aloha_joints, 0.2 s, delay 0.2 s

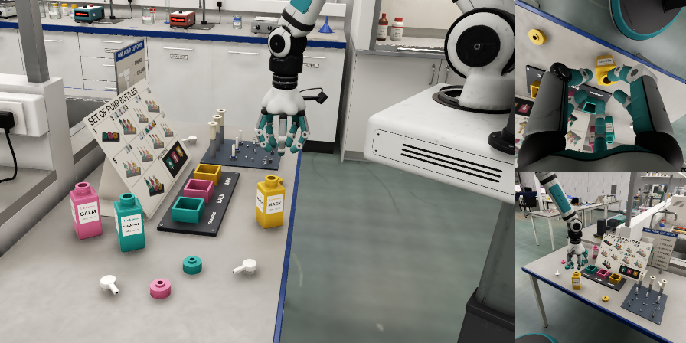R joints 0 29 124 0 27 -91, 481 2 202, 0 0 -100, -2 100 0, 48, tips 0 -32 146, 30 -10 146, 19 26 146, -19 26 146, -30 -10 147. Torso joints 868. Base. Camera -153 900 633, 56 -71 -42, -77 -63 4
[-0.001, 0.507, 2.173, 0.003, 0.465, -1.588, 0.30, 0.000, -0.032, 0.146, 0.030, -0.010, 0.146, 0.019, 0.026, 0.146, -0.019, 0.026, 0.146, -0.030, -0.010, 0.147, 0.868, 0.000, 0.000, 0.000]

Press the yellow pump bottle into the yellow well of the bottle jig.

[-0.047, 0.557, 2.161, 0.008, 0.426, -1.547, 0.30, 0.000, -0.032, 0.146, 0.030, -0.010, 0.147, 0.019, 0.025, 0.147, -0.019, 0.025, 0.147, -0.031, -0.010, 0.147, 0.868, 0.000, 0.000, 0.000]
